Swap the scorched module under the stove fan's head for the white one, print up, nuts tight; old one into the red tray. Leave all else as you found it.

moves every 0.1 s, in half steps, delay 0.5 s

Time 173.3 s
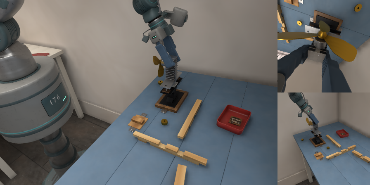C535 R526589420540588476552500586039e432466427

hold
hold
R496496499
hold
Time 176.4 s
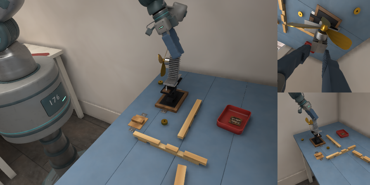C535 R532584428539589476530512595040e432467429

R463552524479424539500
R454556521484422540500
R451554517487422543500
R450552514489424542500
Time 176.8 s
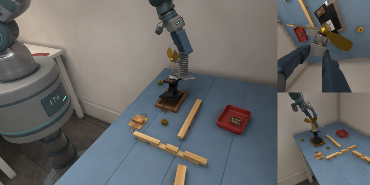C535 R537590439533591477471534590041e439476435

R450550514493424541500
R445552511497424542500
R447554510503424541500
R449546510506424538500
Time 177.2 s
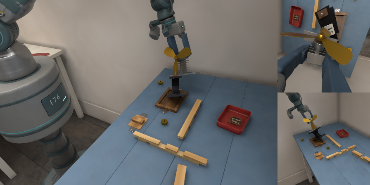C535 R531599445522595478420530552041e442481439

R449540512508422537500
R450544516514422538500
R457544516520426534500
R463536510522442527500
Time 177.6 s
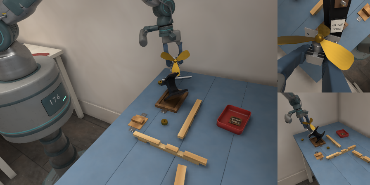C535 R521609449504598479400503498041e445487441

R471526506518458520500
R480522503512476513500
R488516501509488510500
R493512498
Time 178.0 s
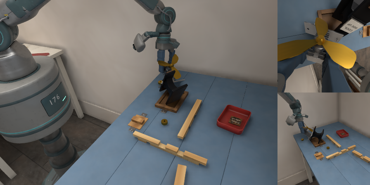C535 R511618452487597480419478446042e448494443

hold
hold
R495510497502502506500
R497510497501506504490
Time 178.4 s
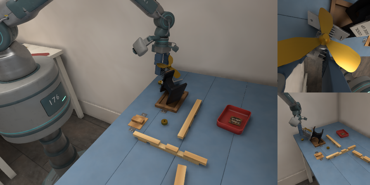C535 R507620454483597484436477427044e449497443

R497508497499510504500
R497508497497514505500
R498506494495514503500
R498506492495512503500
